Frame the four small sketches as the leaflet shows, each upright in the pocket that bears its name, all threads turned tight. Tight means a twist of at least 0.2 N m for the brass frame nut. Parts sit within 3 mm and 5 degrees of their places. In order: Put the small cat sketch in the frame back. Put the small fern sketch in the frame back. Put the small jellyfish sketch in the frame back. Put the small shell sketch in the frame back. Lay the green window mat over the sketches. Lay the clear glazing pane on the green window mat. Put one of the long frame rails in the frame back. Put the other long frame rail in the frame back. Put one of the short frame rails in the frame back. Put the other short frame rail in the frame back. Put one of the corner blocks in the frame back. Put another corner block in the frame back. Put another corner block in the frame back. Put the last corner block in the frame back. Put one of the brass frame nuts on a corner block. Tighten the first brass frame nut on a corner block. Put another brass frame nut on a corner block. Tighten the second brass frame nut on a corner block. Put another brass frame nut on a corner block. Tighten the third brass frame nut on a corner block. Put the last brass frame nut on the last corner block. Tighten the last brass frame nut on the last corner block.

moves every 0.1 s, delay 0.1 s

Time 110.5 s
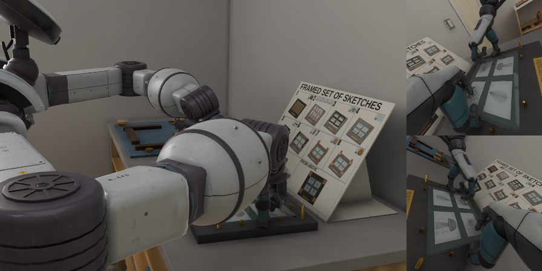C514 R536602474506599512543486589016t524532633i526583635m508555593e461552348 L523602518512599491420515558015t524466632i526416635m508446593e436546636

R502500493
R502499493 Lt500503502
R502498494
R501497496 L500501501
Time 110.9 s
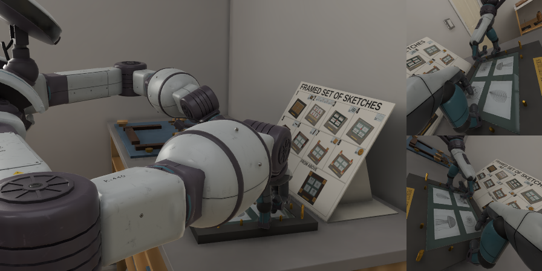C514 R537602471506599512543486589015t524533633i526583635m508555593e460552347 L523602518512599491420515558015t524466632i526416635m508446593e436546636

R501493498 L500494501t500504502
R500490499 L500487501
R500492500 L500489501t500501500
L499495500t500499499
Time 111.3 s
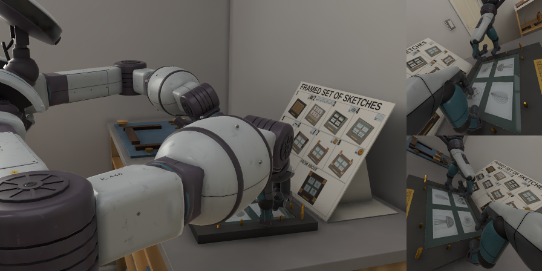C514 R537599470506599512543486589015t524533633i526583635m508555593e459551346 L523599519512599491420515558018t524469634i526416635m508446593e435544636

Lt500498499
R500501500
R500499500 L501499500
R500487500 L500492500501500502500
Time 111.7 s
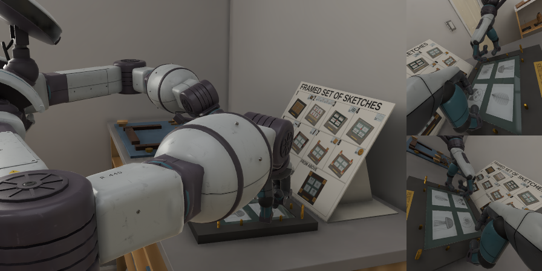C514 R537599470506599512543486589015t524533633i526583635m508555593e459551346 L523599519512599491420515558017t524468633i526416635m508446593e435544636

R499473499 L500483500503500504500e504480495
R493458494 L501477499504500505500e506474492
R486448489499500501500 L502475498504500506500e508475489
R476448482498499501500 L501477498504500506500
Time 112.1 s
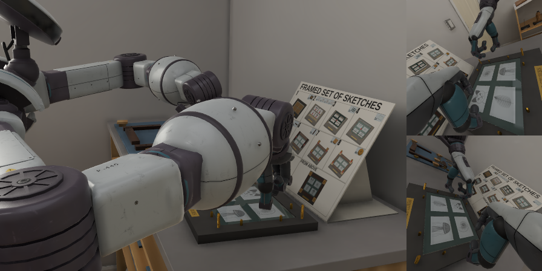C514 R535586469506599512543486589015t524533633i526584635m508555593e457549345 L523591519507600495419508558016t524467633i526416635m508446593e438535633

R469453475498499501500 L501481500504500505500
R465456471498499502500 L500489500
R463457470498498502500
R463458471498498502500e475497489 L500500500
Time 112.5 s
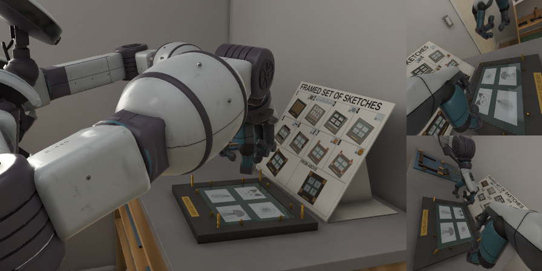C514 R522565458505599510542489590015t524533633i526584635m508555593e445546339 L523585519501600499419501559016t524467633i526416635m508446593e439531631

R463458471497499502500e477500491
R464458470497499502500e480502492
R463459470498498503500
R463458470498498503500
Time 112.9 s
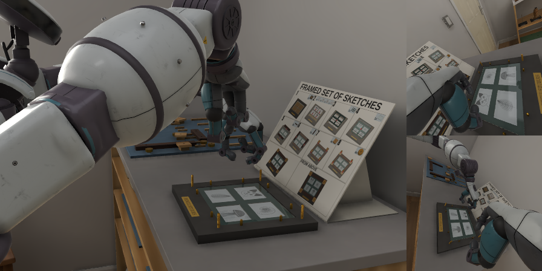C514 R506547445505600506541492591015t524533633i526584635m508555593e435546335 L523585519501600499419501559016t524467633i526416635m508446593e439531631

R463458470497499503500
R464458471497499502500
R464458471497499502500
R464458471497499503500
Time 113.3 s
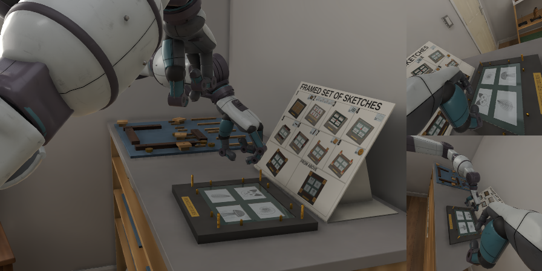C514 R490529432503600504539495592015t524533633i526584635m508555593e430546334 L523585519501600499419501559016t524467633i526416635m508446593e439531631

R466461472497498503500e511500503
R473469477
R481478484498499502500t500499500
R490488492
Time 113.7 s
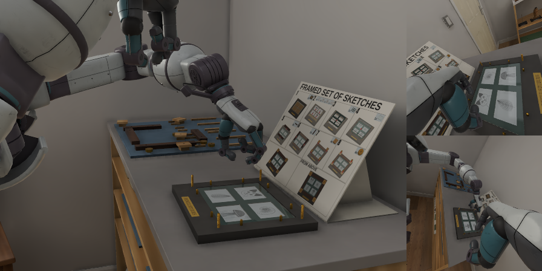C514 R477514421501600501538498593015t524533633i526584635m508555593e432546334 L523585519501600499419501559016t524467633i526416635m508446593e439531631

hold
hold
hold
hold
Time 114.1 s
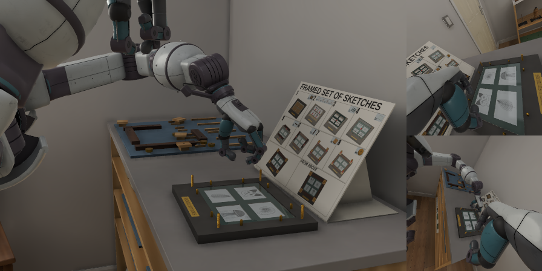C514 R476512419500600500537500593016t524532633i526584635m508555593e434546335 L523585519501600499419501559016t524467633i526416635m508446593e439531631

Lt500503505i499495507m500500505
Lt500511515i499481517m499495525
Lt499529519i501465518m498469550
Lt499535514i503463509m498442552
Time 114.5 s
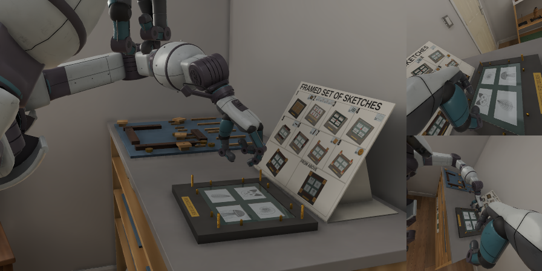C514 R476512419500600500537500593016t524532633i526584635m508555593e434546335 L523585519501600499419501559032t524475644i524402649m508445611e439531631

Lt500531504i506477501m499433532
Lt498519499i504492499
Li502498500
Lm500492500
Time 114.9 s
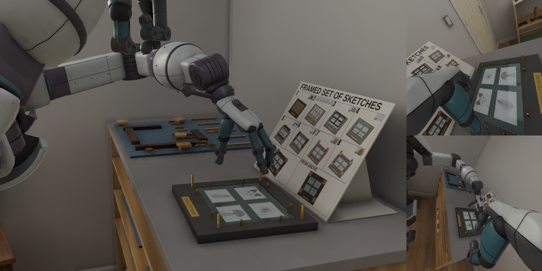C514 R476512419500600500537500593016t524532633i526584635m508555593e434546335 L523585519501600499419501559119t523512652i530371654m506375655e439531631

Lm500496500
hold
L499499502500499500500t500495501i500502500m500501499
L495496510500493500500t500492502i500505501m500505500
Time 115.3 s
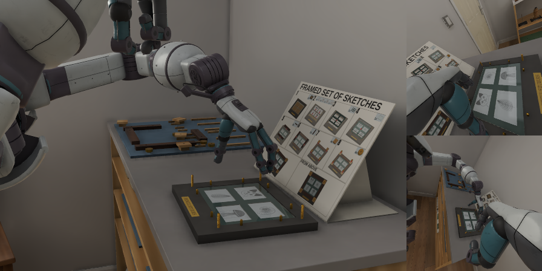C514 R476512419500600500537500593016t524532633i526584635m508555593e434546335 L523585519501600499419501558119t522513652i530372654m506370655e439531631

L489493521500486500500t500489501i500507500m500508500
L481494537500476500500t500489500i500506498m500510500e473486521
L475497549500468500500t500489500i500504498m500511500e466484525
L472498555500465500500t500490500i500505499m500511500e464488525
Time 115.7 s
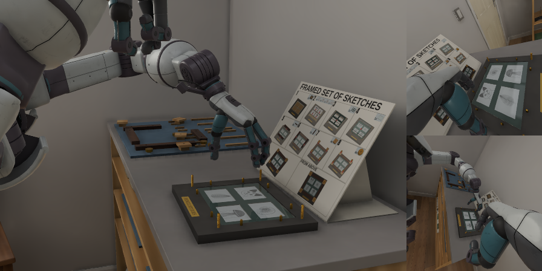C514 R476512419500600500537500593016t524532633i526584635m508555593e434546335 L517583530501600499406501534097t522499653i529384655m506380654e428526639

L471500556501463500500t500490500i500507500m500511500e467492522
L471500555501463501500t500489500i500510500m500511500e470490517
L471499555501463501500t500489500i500510500m500511500e472492515
L471499556501463501500t500490500i500511500m500511500e474492512
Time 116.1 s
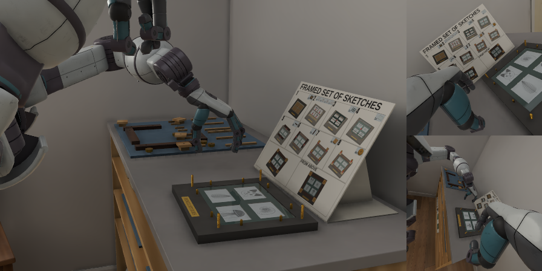C514 R476512419500600500537500593016t524532633i526584635m508555593e434546335 L505583554501600499402501481073t522487653i529393654m506394654e413523648

L471500557501463501500t500491500i500511500m500511500e476494510
L471500556501463502500t500492500i500511500m500511500e477495510
L471500556501463502500t500499500i500505500m500505500e478497509
L472500556502462502500t500498500i500505500m500504500e479500510
